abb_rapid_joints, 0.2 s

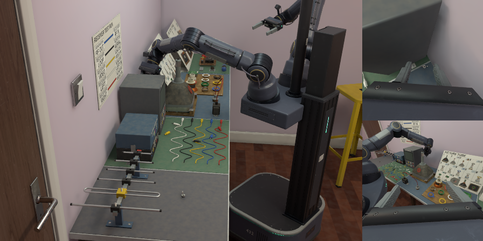R joints 53 13 14 103 46 90 47, 384 -280 358, 24 93 -28, 97 -23 7, 110. L joints 25 60 30 60 93 -85 116, 598 459 159, -7 63 -77, 100 10 0, 52. Torso joints 534. Base. Camera -943 1768 958, 62 -64 -45, -72 -70 1
T_ROB_R: MoveAbsJ [52.9,13.4,13.8,103.2,45.9,89.9,46.6], vmax, fine, tool0;
T_ROB_R: g_MoveTo 110.0;
T_ROB_L: MoveAbsJ [25.0,59.5,30.3,59.9,93.0,-84.7,115.7], vmax, fine, tool0;
T_ROB_L: g_MoveTo 51.6;
Set_torso [534.2];
Set_base [0.0,0.0,0.0];

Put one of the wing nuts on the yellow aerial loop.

T_ROB_R: MoveAbsJ [53.0,13.4,13.8,103.2,45.9,89.9,46.6], vmax, fine, tool0;
T_ROB_L: MoveAbsJ [25.4,66.5,28.2,53.6,91.3,-81.9,116.8], vmax, fine, tool0;
Set_base [0.1,-0.3,0.0];
